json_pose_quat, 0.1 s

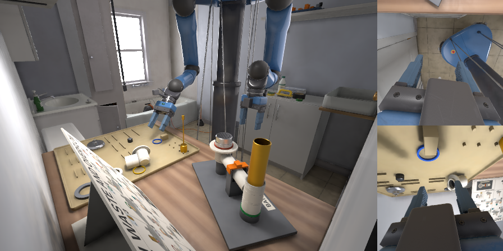R 391 -252 943, 67 -19 -72, 27 96 0, 59. L 308 155 971, 12 -3 -99, -64 -77 -5, 70. Base. Camera 1064 120 1268, -88 -28 -39, -30 95 -1
{"right": {"position": [0.391, -0.252, 0.943], "rotation": [0.371, 0.128, 0.918, -0.051], "gripper": 0.059}, "left": {"position": [0.308, 0.155, 0.971], "rotation": [0.007, -0.938, 0.341, -0.059], "gripper": 0.070}, "base": [0.000, 0.000, 0.000]}

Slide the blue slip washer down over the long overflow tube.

{"right": {"position": [0.385, -0.259, 0.913], "rotation": [0.371, 0.134, 0.917, -0.054]}, "left": {"position": [0.308, 0.155, 0.970]}}
